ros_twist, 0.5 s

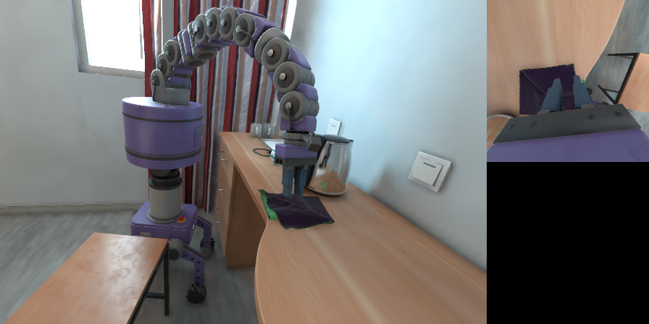R 506 -511 861, 7 -19 -98, -93 -36 0, 24. Base. Camera 352 -1022 1118, 3 94 -35, 99 1 11

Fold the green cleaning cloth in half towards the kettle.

twist: {linear: {x: -0.005, y: -0.047, z: -0.128}, angular: {x: -0.03, y: -0.15, z: 0.02}}
gripper: {position: 0.024}
cmd_vel: {linear: {x: 0.000, y: 0.000}, angular: {z: 0.000}}
